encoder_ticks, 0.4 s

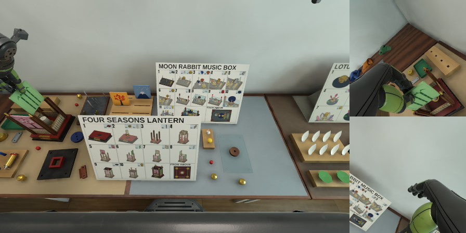R joints 116 49 -74 83 82 -97 32, 530 -289 571, -1 0 -100, 100 0 -1, 96, tips 15 -12 123, 21 106 124, 4 106 125, -13 107 122, -28 104 102. L joints 90 69 -92 81 51 -93 97, 493 576 282, 0 5 -100, -9 -100 -5, 0, tips 15 -40 124, 23 -54 125, 7 -54 125, -10 -43 56, -22 -42 51. Torso joints 475. Base. Head 0 55. Camera 96 1 683, 57 0 -82, 0 -100 0
3370,2602,1210,2989,2981,941,2417,96,15,-12,123,21,106,124,4,106,125,-13,107,122,-28,104,102,3072,2828,1004,2969,2626,987,3152,0,15,-40,124,23,-54,125,7,-54,125,-10,-43,56,-22,-42,51,475,0,0,2048,2049,2674

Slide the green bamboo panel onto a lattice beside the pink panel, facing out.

3370,2602,1210,2989,2981,941,2417,96,15,-12,123,21,106,124,4,106,125,-13,107,122,-28,104,102,3056,2827,1002,2969,2624,999,3163,0,16,-52,120,22,-48,123,6,-46,121,-11,-42,56,-21,-42,51,475,0,0,2048,2047,2673
